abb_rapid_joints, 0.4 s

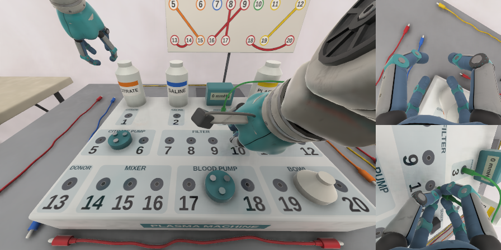R joints 105 21 -121 135 -141 78 17, 344 -105 874, 61 0 -80, 56 -71 42, 3, tips 0 -2 123, 13 0 123, 0 14 122, -6 0 127. L joints 94 57 -99 101 -118 63 59, 584 258 967, 54 14 -83, 82 -32 48, 44, tips 0 28 123, 28 0 123, 0 -29 123, -28 0 123. Torso joints 452. Base. Head 0 41. Camera 161 0 1053, 75 0 -66, 0 -100 0
T_ROB_R: MoveAbsJ [105.3,21.4,-121.3,135.4,-140.7,78.2,17.1], vmax, fine, tool0;
T_ROB_R: g_MoveTo 3.1;
T_ROB_R: Set_thumb [0.0,-2.2,123.2];
T_ROB_R: Set_index [13.2,0.0,122.6];
T_ROB_R: Set_middle [0.0,14.3,122.4];
T_ROB_R: Set_ring [-5.8,0.0,127.4];
T_ROB_L: MoveAbsJ [93.6,57.0,-98.5,100.9,-118.0,62.8,58.8], vmax, fine, tool0;
T_ROB_L: g_MoveTo 43.6;
T_ROB_L: Set_thumb [0.0,28.3,122.9];
T_ROB_L: Set_index [28.3,0.0,122.8];
T_ROB_L: Set_middle [0.0,-28.7,123.1];
T_ROB_L: Set_ring [-28.4,0.0,122.9];
Set_torso [451.7];
Set_base [0.0,0.0,0.0];
Set_head [0.1,41.0];

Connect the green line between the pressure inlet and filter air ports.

T_ROB_R: g_MoveTo 0.0;
T_ROB_R: Set_thumb [0.0,12.8,113.5];
T_ROB_R: Set_index [-6.8,5.0,110.6];
T_ROB_R: Set_middle [-5.0,-4.6,111.3];
T_ROB_R: Set_ring [23.2,0.0,108.4];
T_ROB_L: MoveAbsJ [87.3,57.5,-96.1,101.2,-127.6,61.9,78.8], vmax, fine, tool0;
T_ROB_L: g_MoveTo 44.0;
T_ROB_L: Set_thumb [0.0,28.2,123.0];
T_ROB_L: Set_index [28.4,0.0,122.8];
T_ROB_L: Set_middle [0.0,-29.1,123.1];
T_ROB_L: Set_ring [-28.5,0.0,122.9];
Set_base [-0.2,0.0,0.0];
